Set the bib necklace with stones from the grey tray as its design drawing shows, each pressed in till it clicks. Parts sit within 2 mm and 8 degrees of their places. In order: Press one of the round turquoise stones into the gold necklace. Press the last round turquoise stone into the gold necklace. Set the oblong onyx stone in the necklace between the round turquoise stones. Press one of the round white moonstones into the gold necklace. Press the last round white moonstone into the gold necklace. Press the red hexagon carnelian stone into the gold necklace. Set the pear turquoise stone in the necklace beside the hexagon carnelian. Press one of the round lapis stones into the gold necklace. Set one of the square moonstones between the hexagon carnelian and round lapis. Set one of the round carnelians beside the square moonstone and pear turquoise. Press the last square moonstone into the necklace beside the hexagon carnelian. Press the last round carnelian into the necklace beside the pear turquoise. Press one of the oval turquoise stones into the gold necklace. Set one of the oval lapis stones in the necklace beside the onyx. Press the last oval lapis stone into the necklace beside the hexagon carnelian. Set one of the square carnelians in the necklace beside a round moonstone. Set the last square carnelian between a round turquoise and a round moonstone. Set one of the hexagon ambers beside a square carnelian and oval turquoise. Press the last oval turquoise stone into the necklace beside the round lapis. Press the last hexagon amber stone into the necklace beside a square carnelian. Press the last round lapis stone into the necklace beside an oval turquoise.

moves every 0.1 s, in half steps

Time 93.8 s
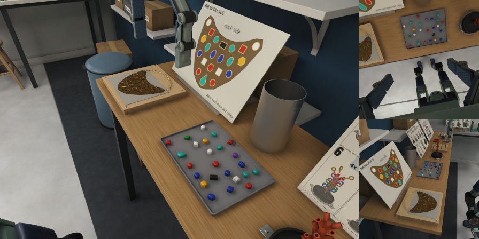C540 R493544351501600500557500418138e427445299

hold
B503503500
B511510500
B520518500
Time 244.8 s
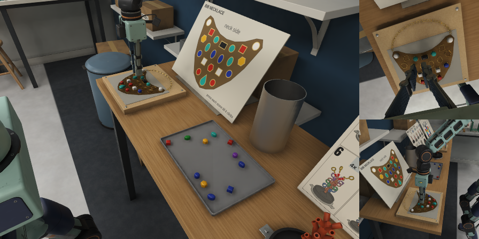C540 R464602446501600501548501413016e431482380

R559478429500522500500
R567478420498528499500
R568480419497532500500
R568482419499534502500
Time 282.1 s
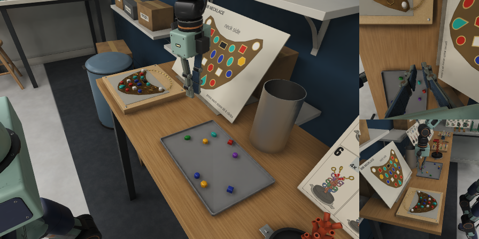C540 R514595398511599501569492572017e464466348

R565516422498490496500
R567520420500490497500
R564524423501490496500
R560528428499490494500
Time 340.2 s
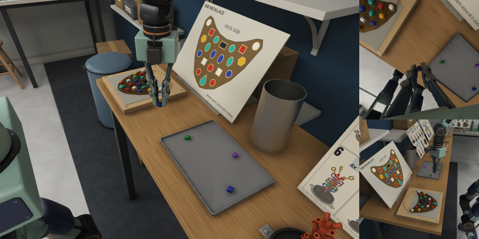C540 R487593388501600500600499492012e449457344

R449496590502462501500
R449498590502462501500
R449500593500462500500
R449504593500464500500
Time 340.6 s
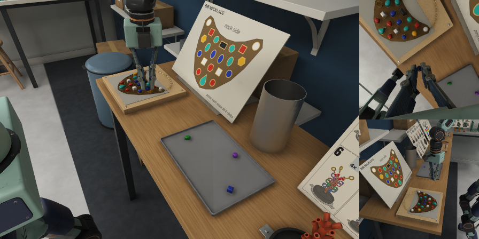C540 R476593408501600500598499521012e447460353

R449508590502464501500
R449510590502462501500
R447510591503462500500
R447514591503462500500
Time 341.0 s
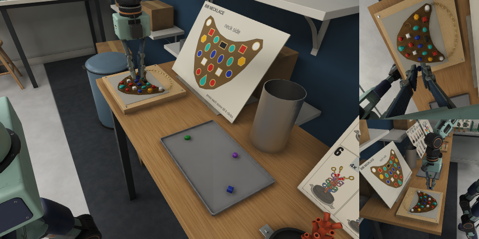C540 R465595428501600500588499547013e446468363

R450516588501464498500
R454520584500464500500e484548554
R457526576502466501500
R467530558503472500500
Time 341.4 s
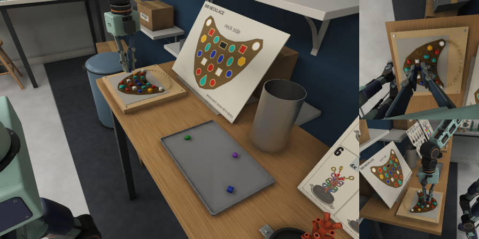C540 R456598444501600499574500567013e443479375

R481532539503480500500
R489526519503486500500
R495518509502492501500
R499510502
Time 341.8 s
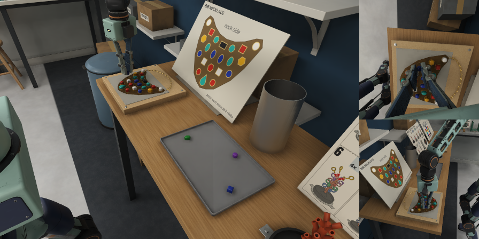C540 R452604452501600500564499577013e443485379

hold
R501502498500500500500
hold
hold
R502508501
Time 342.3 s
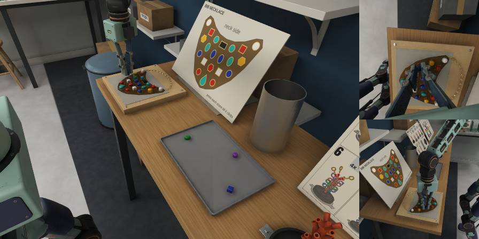C540 R452605452501600500563499577013e443485380

R500516503
R500516503
R500512500501498498500
R500508500
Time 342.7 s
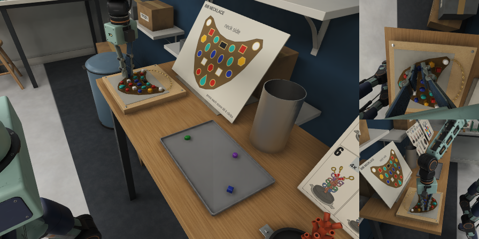C540 R452608452501600501563499578013e444487381

R500508500
R500508500
R500510500
R502516501
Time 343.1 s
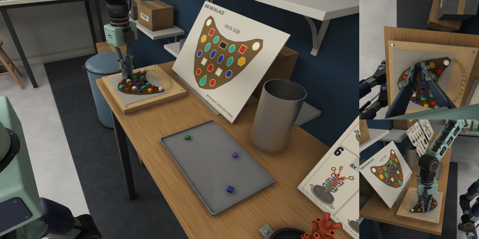C540 R452609452502600501563498578013e443487381

R502522501
R502526501
R502526501
hold
hold
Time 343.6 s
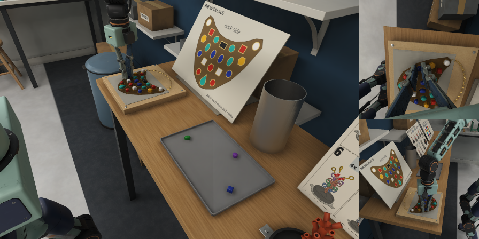C540 R452610452502600501563498578013e443488381

R502526501
hold
R502524501
R502514501
R502506501
R502500501
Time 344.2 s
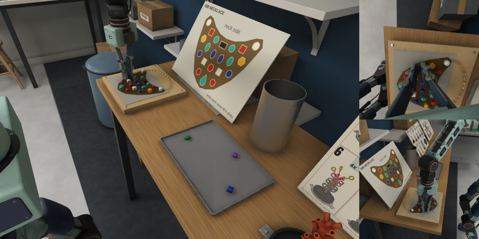C540 R452610452501600501563499578013e443488381

R502496501
R502494501
hold
hold
R500496500500500500510
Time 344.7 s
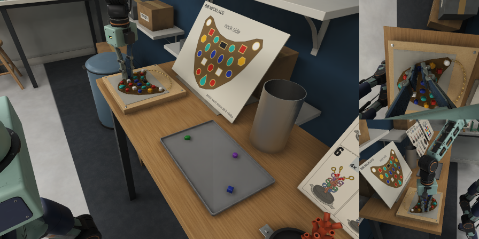C540 R452610452501600501563499578013e444488381

R500500500500500500505
hold
hold
hold
R501500498
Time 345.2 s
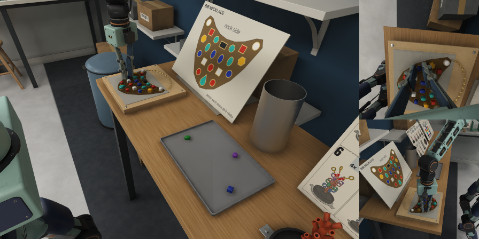C540 R452610452501600501563499578018e444488381

R500498500
R500496500
R500488500
R500480500500502500500
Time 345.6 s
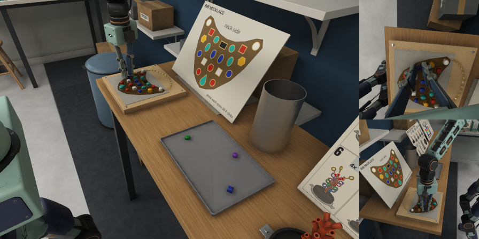C540 R452608452501600501563499578018e444487381

R500468500500506500500
R498456499500512500540
R498440499500520500540
R500428500499526502540
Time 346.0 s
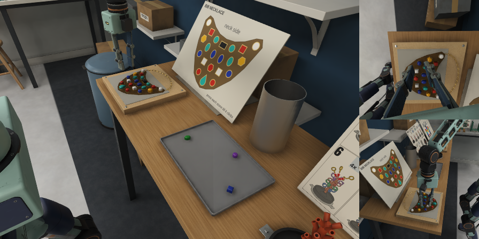C540 R452597452501600501571498570036e442482378

R500422500499528502540
R500420500499530502540
R500430500499528502540
R500446500499528502529
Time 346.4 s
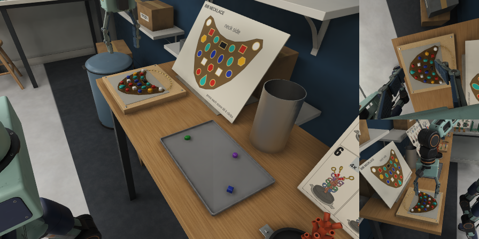C540 R452582452500600501583500555086e440475373

R502466501498522499500
R500478500498516499500
R498490499499508502500
R500498500
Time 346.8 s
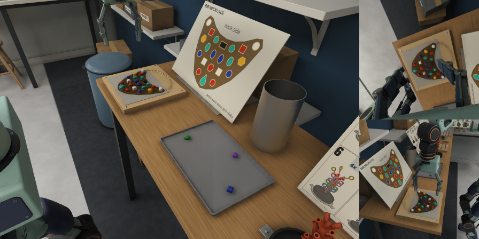C540 R452577452500600500590500544100e439473372

R502502501500500500500
hold
R500500500
hold
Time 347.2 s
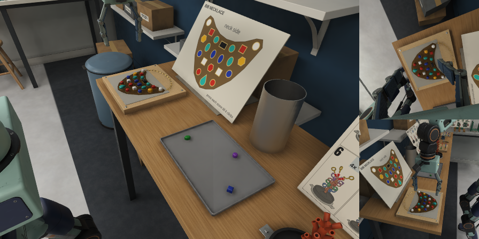C540 R452577452500600500590500544100e439473372

hold
hold
hold
hold
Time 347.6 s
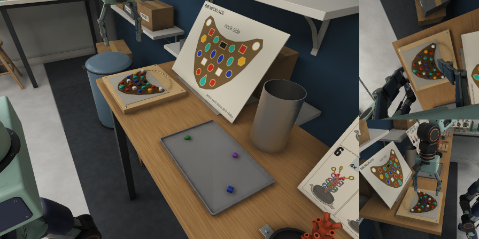C540 R452577452500600500590500544100e439473372

done
